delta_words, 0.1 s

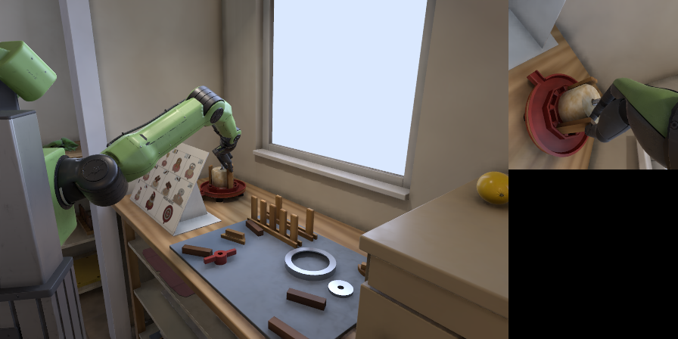R -106 396 1345, 31 91 29, -61 -5 79, 0, tips 15 36 124, 16 58 125, 7 45 63, -10 43 56. Camera 529, 0 28 96, 100 0 0

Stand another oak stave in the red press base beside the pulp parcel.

R right 0 open 4t501497500i500503500m500500500r500499501
